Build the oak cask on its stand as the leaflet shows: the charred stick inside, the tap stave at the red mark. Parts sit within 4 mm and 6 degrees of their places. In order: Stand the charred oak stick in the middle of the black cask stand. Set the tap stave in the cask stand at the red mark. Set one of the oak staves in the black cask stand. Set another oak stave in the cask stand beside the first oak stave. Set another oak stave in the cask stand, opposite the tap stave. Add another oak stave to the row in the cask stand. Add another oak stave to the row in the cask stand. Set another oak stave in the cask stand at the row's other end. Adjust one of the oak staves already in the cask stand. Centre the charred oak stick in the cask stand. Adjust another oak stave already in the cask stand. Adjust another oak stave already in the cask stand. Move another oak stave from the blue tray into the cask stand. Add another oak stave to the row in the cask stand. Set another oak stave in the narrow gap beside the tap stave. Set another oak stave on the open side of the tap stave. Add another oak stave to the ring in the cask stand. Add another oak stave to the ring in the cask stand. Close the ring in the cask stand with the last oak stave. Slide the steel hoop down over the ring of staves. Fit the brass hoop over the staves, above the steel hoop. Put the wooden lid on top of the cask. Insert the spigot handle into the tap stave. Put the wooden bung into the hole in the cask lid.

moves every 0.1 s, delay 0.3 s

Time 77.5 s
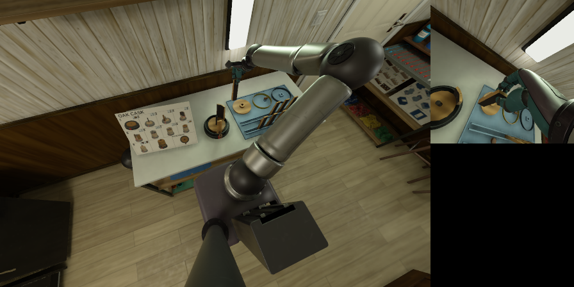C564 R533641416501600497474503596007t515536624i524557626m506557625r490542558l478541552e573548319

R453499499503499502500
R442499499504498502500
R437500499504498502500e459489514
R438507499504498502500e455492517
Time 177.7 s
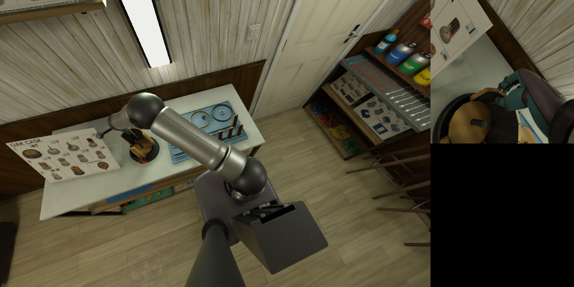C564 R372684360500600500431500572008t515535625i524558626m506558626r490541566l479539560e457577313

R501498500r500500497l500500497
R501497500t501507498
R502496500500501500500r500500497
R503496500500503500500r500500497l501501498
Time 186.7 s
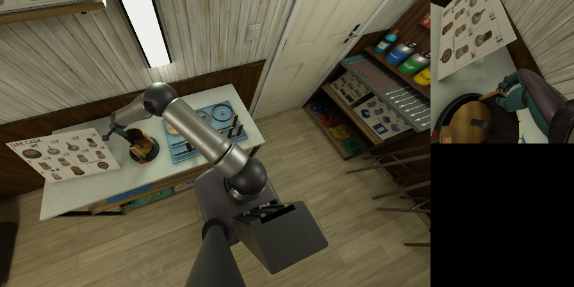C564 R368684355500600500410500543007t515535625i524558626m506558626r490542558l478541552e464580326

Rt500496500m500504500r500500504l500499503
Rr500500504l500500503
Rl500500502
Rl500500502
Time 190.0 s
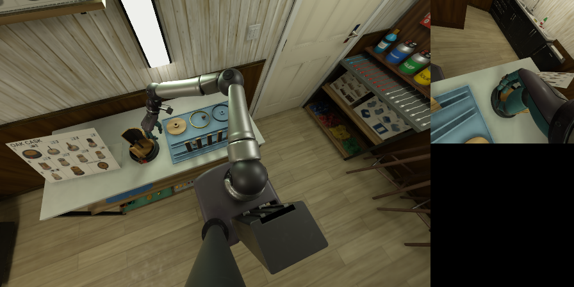C564 R426672347505600498448500415024t515528625i524566626m506566626r490540566l479539560e519597361

R554504492499461497500e509498500
R552505492500463497500e509498500
R544511493500469497500e507501500
R534516495500477498500e504505501
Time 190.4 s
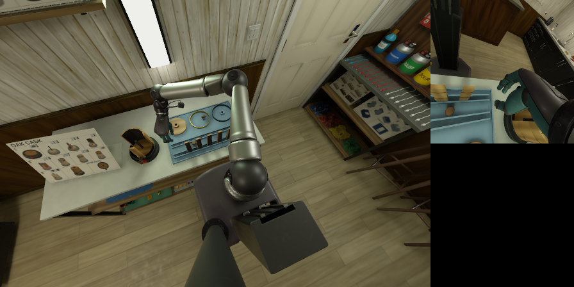C564 R444673345507600500492501400024t515528625i524566626m506566626r490540566l479539560e523597362

R521519496500486498500
R511518498500493499500
R504513498
hold
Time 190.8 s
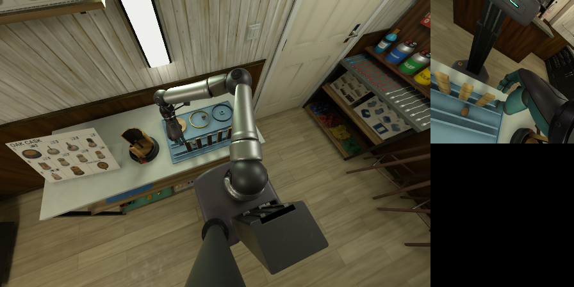C564 R459676343509600503529501404024t515528625i524566626m506566626r490540566l479539560e526596362

R501501499
hold
hold
R500505501
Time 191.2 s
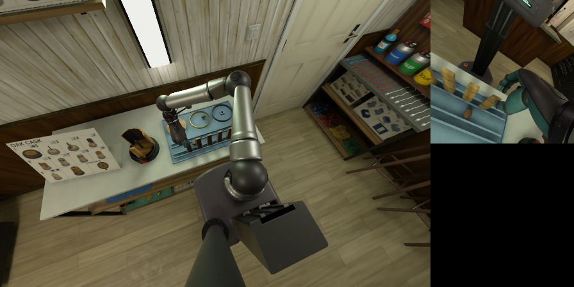C564 R462681342510599504535500406024t515528625i524566626m506566626r490540566l479539560e526599362

R499511502
R499517502500499500500
R500520501t500506500i500494500m500494500
R501518500
R502514499500500500500t500507500i500493500m500494500
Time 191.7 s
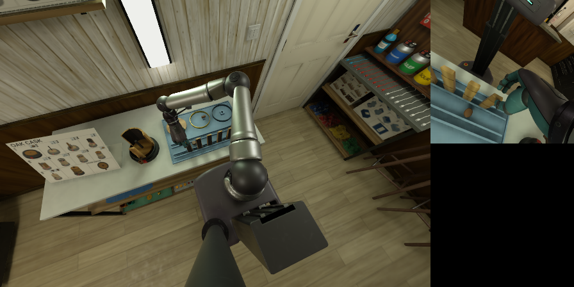C564 R461683343510599504535500406024t515528625i524566626m506566626r490540566l479539560e525600362

R501508499t500506500i499493500m500494500
Rt500506500i500493500m500494500
Rt500502499m500494499
Rt501506498i499497499m500498499
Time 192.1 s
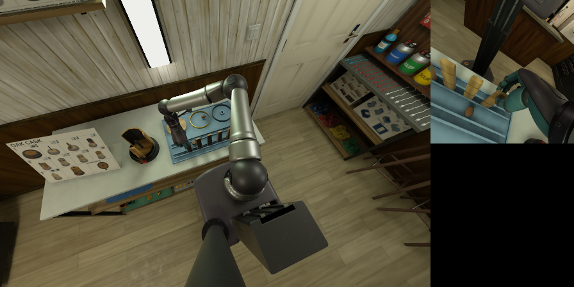C564 R461689343510599504535500407011t515534625i524560626m506560626r490540566l479539560e523603362

Rt501511496i499496498m500498498r500500497l500500498
Ri499497498
Rt501510497l501500497
Rm499496498r500500497
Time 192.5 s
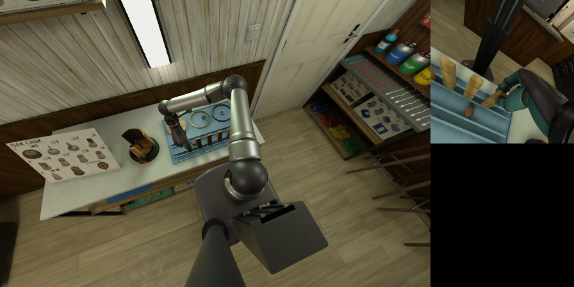C564 R461690343510599504535500406008t515534625i524556626m507557626r490540566l479539560e523604363

Rt501508498l501500498
hold
Rr500500497l500500498
hold
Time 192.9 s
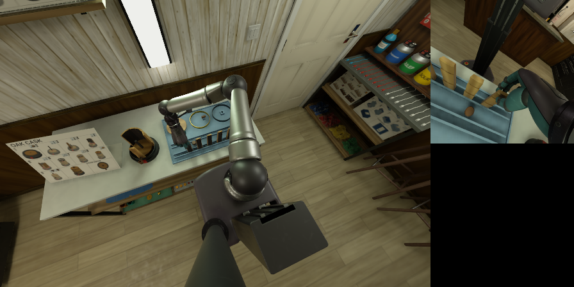C564 R461690343510599504535500406007t515536625i524557626m506558626r490540562l479539557e523604362

Rl500500498
hold
R501495499r499501499l500501499
R501487499e503497500
R501477498500503500500
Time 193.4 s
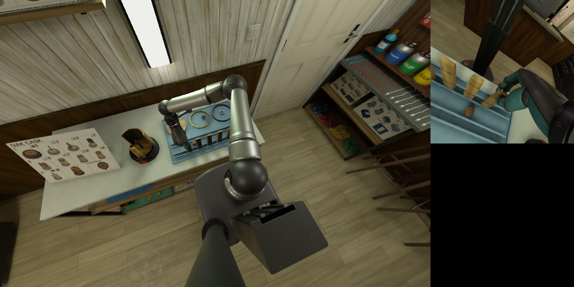C564 R461690343510599504535500406007t515535625i524557626m506558625r491540559l479539554e523604362

R500467495500508500500r500501499l500501499
R499459491501516500500
R497452486502524500500
R494451484502531501500e528470494
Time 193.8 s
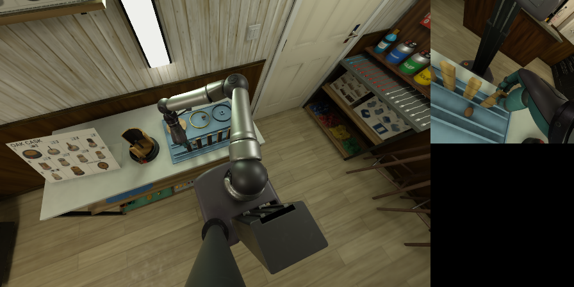C564 R461685343510599504534500406007t515535625i524557626m506558625r490541558l479540553e524602362

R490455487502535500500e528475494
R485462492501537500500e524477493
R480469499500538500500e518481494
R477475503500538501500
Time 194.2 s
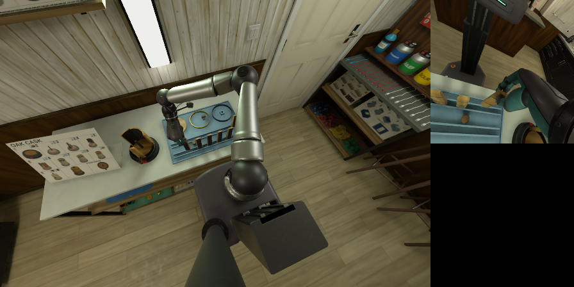C564 R459670339510599503506502400007t515535625i524557626m506558625r490541558l478541552e531593361

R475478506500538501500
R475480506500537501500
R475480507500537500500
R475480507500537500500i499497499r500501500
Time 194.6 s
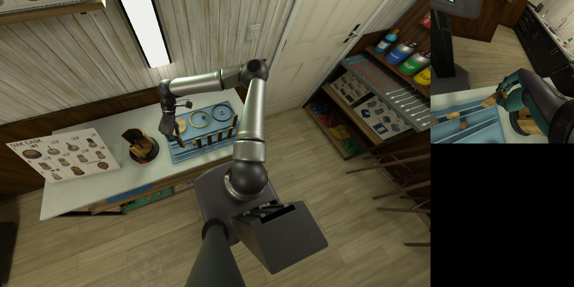C564 R452660338511599499463503407007t515535625i524557626m506558625r490541558l478541552e538585359

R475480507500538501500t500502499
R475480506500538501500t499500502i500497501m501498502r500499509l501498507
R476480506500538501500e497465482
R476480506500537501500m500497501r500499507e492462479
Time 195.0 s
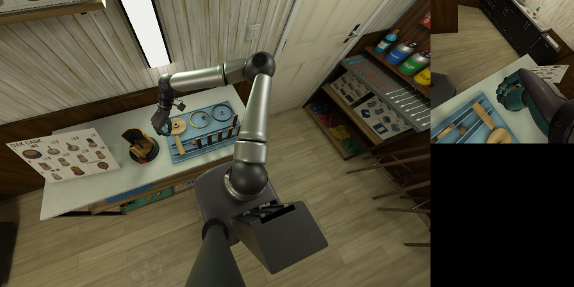C564 R443653341510599494427504432000t516543623i523553625m506554624r490542558l478541552e540577356

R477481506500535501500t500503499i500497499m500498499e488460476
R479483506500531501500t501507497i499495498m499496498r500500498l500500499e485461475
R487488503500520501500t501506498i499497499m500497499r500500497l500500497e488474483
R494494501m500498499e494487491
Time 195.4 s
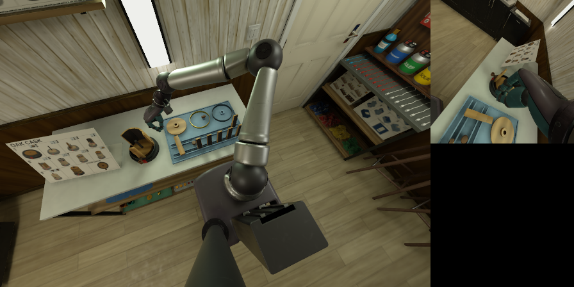C564 R435646343506599491405503470000t515541625i524552626m506552626r490540566l479539559e539565350

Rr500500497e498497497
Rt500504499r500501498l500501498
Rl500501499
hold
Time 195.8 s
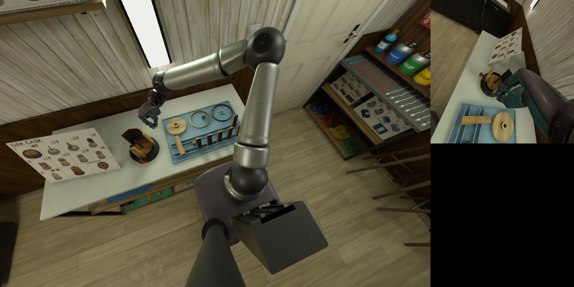C564 R430643344504599489400503492000t515543624i524551626m506551625r490540563l479539557e536555344

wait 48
Rt500503499i500499500
Rt500492502i502512503m499494495
Rt500476503i500530503m498486477r500500501l500500501
Rt498456500i495544500m498488461r500500502l500500502
Rt500455497i491541496m500498457
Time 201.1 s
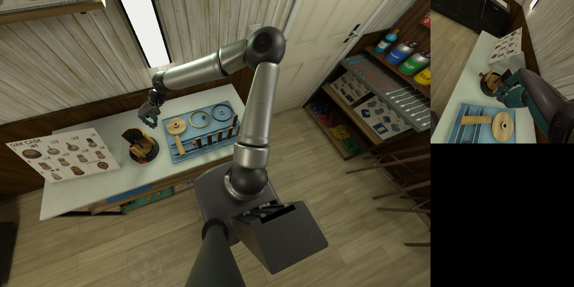C564 R430643344503599489400503492000t515542625i524552626m506552625r490541561l479540555e535555343

Rt501469496i494525496m501504474r500500502l500500502
Rt502484497i495517495r500500502
Rt501493498m501502496
Rt500496499l500500501
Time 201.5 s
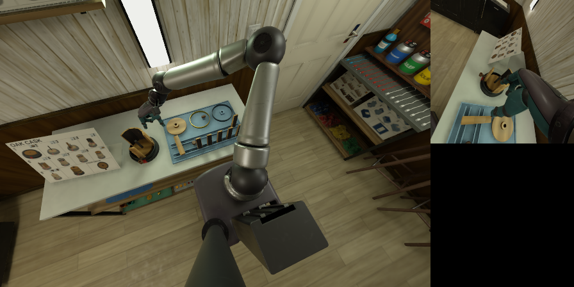C564 R430643344503599489400503492053t514499625i519594627m505540581r490541563l478540557e535555343

Rr500499501
R502501500t500512501i500493500l501499501
R504506503501498500500t500517502i500488501
R507514506501495501500i500488501
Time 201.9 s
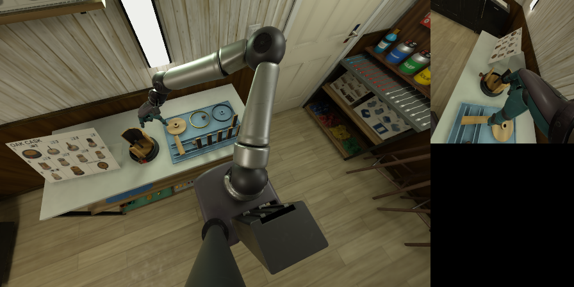C564 R430643344503599489400503492070t515488623i515603625m506544574r490541565l478540559e535555343

R510525511502490501500t500512500i500488500
R514534515504487502500t500511500i500489500
R517543520505484502500t500510500i500490500
R520548521505482503500t500504500i500496500
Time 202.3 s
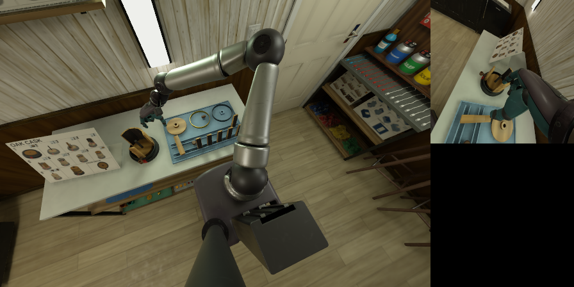C564 R431646346503599490401502488049t515504625i515591626m506544574r490540566l479539559e536556345

R520552521505481503500t500502500i500496500
R518555519504483503500t500497500i500500499
R513557514503488502500t500502499i500495499m500500499r500500499
R509559508502492501500t500499500i500499500m500500501r499500500e500546514
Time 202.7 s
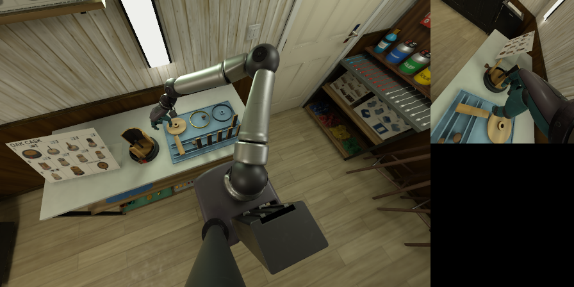C564 R436660352502600496405501470034t515513625i515581626m506544574r490540566l479539559e539569353

R504557503t500505499i500495500m500500499r500500499e494543512
R502554500t500501500i500500501m500500501r500500501
R501546499t500502500i500501500
R501538499
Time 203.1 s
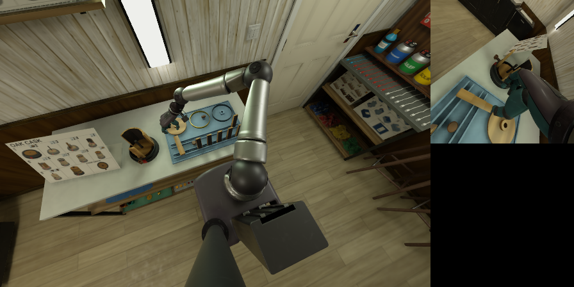C564 R440680357500600499410500457032t515513624i515578625m506544574r490540566l479539559e541587359

R501528499
R501519499
R501510499
hold
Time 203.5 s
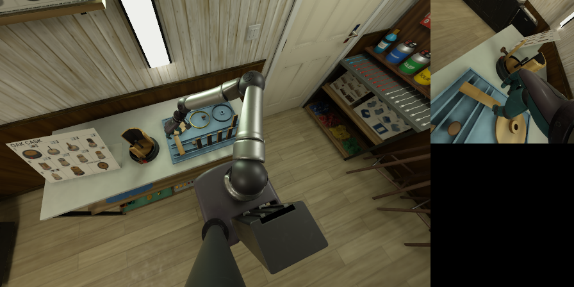C564 R441696357500600499410500456031t515515624i515578625m506544575r490540566l479539559e539599361

hold
hold
hold
hold
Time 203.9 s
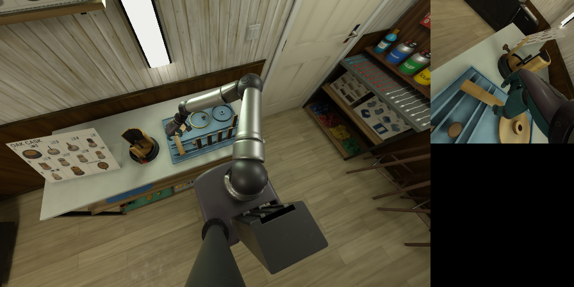C564 R441700357500600500410500456031t515515624i515578625m506544575r490540566l479539559e538602362

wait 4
R500500500
hold
hold
hold
R500501500498500499500
R499503501494500497500
R498506503489500495500
R498509506486500493500
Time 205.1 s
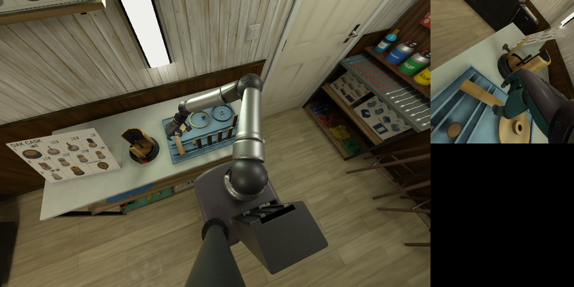C564 R440700358500600500410500456031t515515624i515578625m506544575r490540566l479539559e538602362

R498512507483500492500
R497514507481500491500
R497514507479500490500
R497514507480500490500
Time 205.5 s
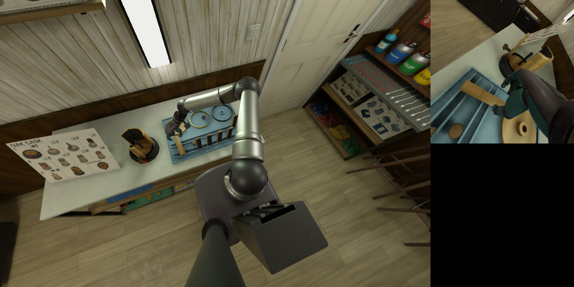C564 R440702358505599489410500456031t515515624i515578625m506544575r490540566l479539559e535607363

R498513506482500491500
R498513505485500493500
R499517503489500495500
R500521502493500497500
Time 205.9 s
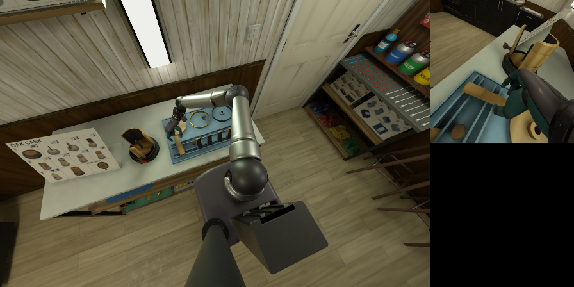C564 R439706360516593467410500456031t515515624i515578625m506544575r490540566l479539559e526618362

R501522500
R501518500
R501512499
hold
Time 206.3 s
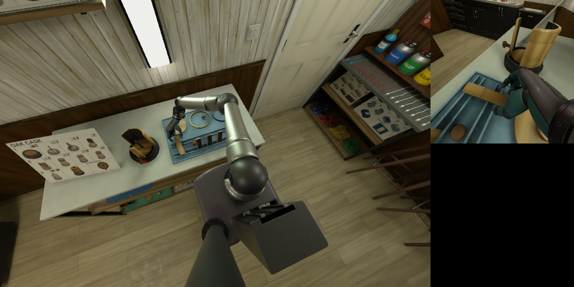C564 R439712361522586454410499456031t515515624i515578625m506544575r490540566l479539559e517626360

hold
Rt500505500i500495500
hold
hold
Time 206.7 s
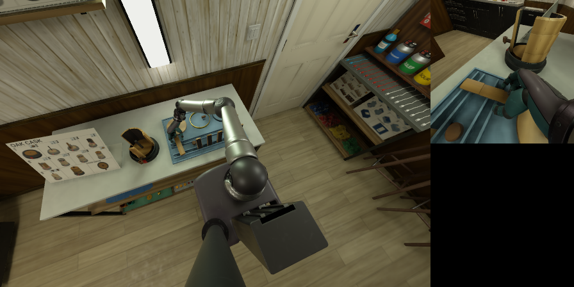C564 R439717361523585453410499456031t515515624i515578625m506544575r490540566l479539559e514630359

Rt500504500i500496500
Rt500504500i500496500
Ri499496500
Rt499504500i499496500
